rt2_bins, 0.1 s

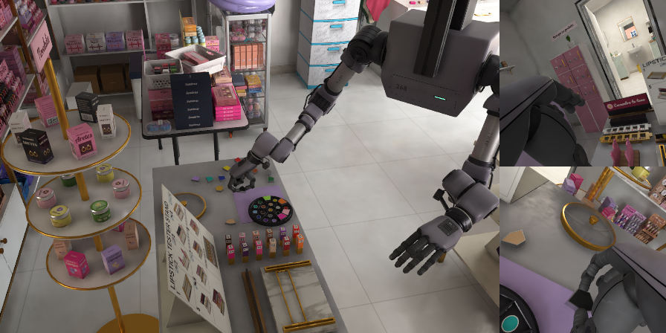R 363 -499 44, 0 8 -100, 68 -73 -6, 11, tips 15 27 108, 22 62 109, 5 45 63, -12 42 56, -28 40 51. L 570 188 312, 43 -34 -84, -86 13 -49, 96, tips 15 12 123, 26 -105 124, 5 -106 125, -16 -106 122, -40 -102 103. Base. Camera 1380 340 1102, -64 -50 -58, -62 78 0

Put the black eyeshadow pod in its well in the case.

0 126 147 128 129 131 102 255 128 128 128 128 128 128 128 128 128 128 128 128 128 128 128 128 128 128 128 128 128 0 128 128 128 128 128 128 128 128 128 128 128 128 128 128 128 128 128 128
